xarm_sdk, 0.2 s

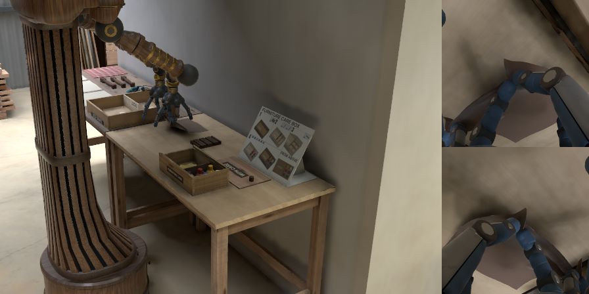R 571 85 939, 0 1 -100, 1 100 1, 0, tips 0 -5 179, 116 0 177, 0 15 178, -115 0 177. L 573 248 938, 0 0 -100, -1 100 0, 1, tips 0 8 178, 116 0 177, 0 -12 177, -116 0 177. Base. Camera -839 -2603 2045, 50 77 -39, 84 -54 1
right.set_servo_cartesian([571.5, 85.5, 938.8, 179.7, 0.2, 179.5])
right.set_gripper_position(0)
right.move_thumb(0.0, -4.7, 178.8)
right.move_index(115.7, 0.0, 177.3)
right.move_middle(-0.1, 14.8, 177.5)
right.move_ring(-115.4, -0.3, 177.1)
left.set_servo_cartesian([573.0, 248.4, 938.2, 179.8, 0.1, -179.6])
left.set_gripper_position(3)
left.move_thumb(0.0, 8.4, 177.5)
left.move_index(115.7, -0.2, 177.0)
left.move_middle(-0.3, -12.0, 177.4)
left.move_ring(-115.6, 0.0, 177.2)
base.move(0.0, 0.0, 0.0)

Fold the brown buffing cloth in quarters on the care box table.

right.set_servo_cartesian([555.1, 76.3, 958.5, 179.9, -0.1, 179.5])
right.move_thumb(0.0, 1.8, 175.0)
right.move_index(115.6, 0.0, 177.3)
right.move_middle(-0.1, 7.7, 174.5)
right.move_ring(-115.5, -0.3, 177.0)
left.set_servo_cartesian([556.0, 241.6, 959.0, 179.8, -0.2, -179.6])
left.set_gripper_position(0)
left.move_thumb(0.0, 4.1, 174.9)
left.move_index(115.3, -0.2, 177.1)
left.move_middle(-0.2, -4.9, 173.7)
left.move_ring(-116.3, 0.0, 176.6)
base.move(0.1, 0.0, 0.0)
